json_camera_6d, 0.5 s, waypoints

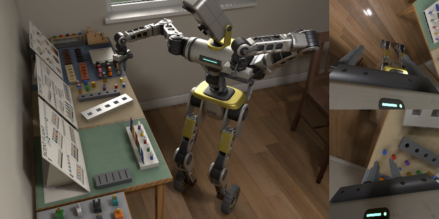R -252 -236 2151, 0 80 60, -56 49 -67, 28. L 290 -70 1477, 0 80 60, -85 -32 42, 110. Base. Camera 2015, 0 -80 -60
{"right": {"position": [-0.252, -0.236, 2.151], "rotation": [0.829, 0.336, -0.447, -0.560, 0.494, -0.666], "gripper": 0.028}, "left": {"position": [0.290, -0.070, 1.477], "rotation": [-0.531, 0.504, -0.681, -0.847, -0.320, 0.424], "gripper": 0.110}, "base": [0.000, 0.000, 0.000]}

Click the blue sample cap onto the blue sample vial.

{"right": {"position": [-0.253, -0.219, 2.162], "rotation": [0.834, 0.330, -0.442, -0.551, 0.501, -0.667], "gripper": 0.028}, "left": {"position": [0.288, -0.070, 1.477], "rotation": [-0.531, 0.504, -0.681, -0.847, -0.320, 0.424], "gripper": 0.110}, "base": [0.000, 0.000, 0.000]}
